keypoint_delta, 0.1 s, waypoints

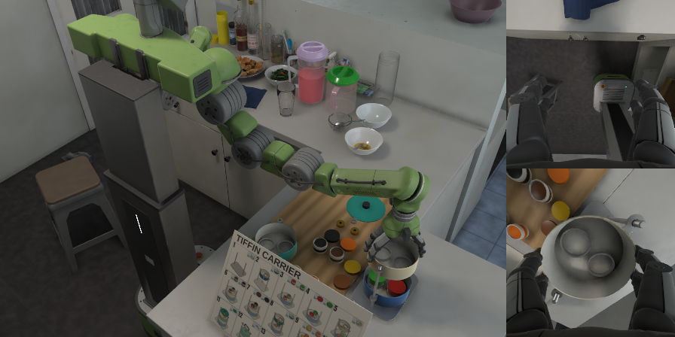R 345 1071 852, 1 100 1, 100 -1 9, 124, tips 19 -73 146, 18 67 148, -18 67 148, -18 -73 146. L -243 1102 1764, 0 100 0, 77 0 -64, 126, tips 18 74 147, 18 -74 147, -18 -74 147, -18 74 147. Base. Camera 1253, -3 66 75, 100 5 0

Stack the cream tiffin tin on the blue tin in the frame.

R500515501514500500484502497t499519505i500460503m501460503r500543506 L499500500500500501500501501 B500500500
